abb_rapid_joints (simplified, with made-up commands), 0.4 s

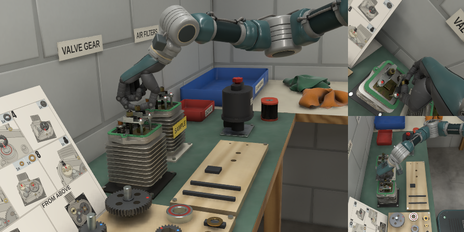R joints 65 35 -67 98 43 -76 50, 616 -57 994, 0 1 -100, 99 15 0, 2, tips 18 34 107, 18 58 108, 7 45 71, -10 41 64, -21 40 58. Torso joints 755. Base. Camera 175 746 1240, 38 -88 -28, -92 -39 -5
MoveAbsJ [64.9,34.6,-67.0,98.2,42.7,-75.6,49.8], v10, fine, tool0;
g_MoveTo 2.0;
Set_thumb [18.4,34.4,106.8];
Set_index [18.2,58.0,108.5];
Set_middle [6.7,44.8,70.8];
Set_ring [-10.2,41.2,64.0];
Set_little [-21.3,40.1,57.5];
Set_torso [755.3];
Set_base [0.0,0.0,0.0];

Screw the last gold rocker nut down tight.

g_MoveTo 7.2;
Set_thumb [12.6,31.6,106.0];
Set_index [24.2,60.9,107.8];
Set_middle [6.7,44.8,70.1];
Set_ring [-10.3,41.2,63.7];
Set_little [-21.7,40.1,57.8];
